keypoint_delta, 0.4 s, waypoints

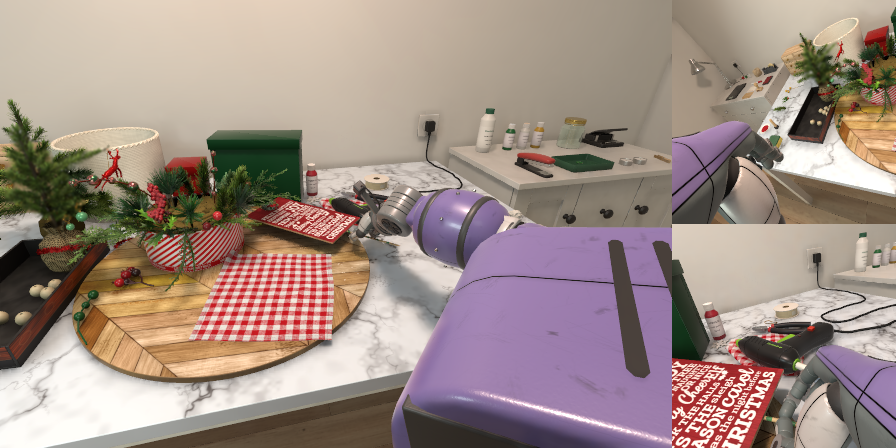R 43 401 706, -58 76 31, 48 1 88, 0, tips 18 38 106, 19 51 108, 7 45 63, -10 43 55. L -210 44 120, 0 100 0, 85 0 -52, 96, tips 15 12 123, 21 -106 124, 4 -106 125, -13 -107 122. Camera 1186, 0 47 88, 100 0 0

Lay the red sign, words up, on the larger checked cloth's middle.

R538499444495501477489501479t503522484i505480482m500500500r500500500 L500500500
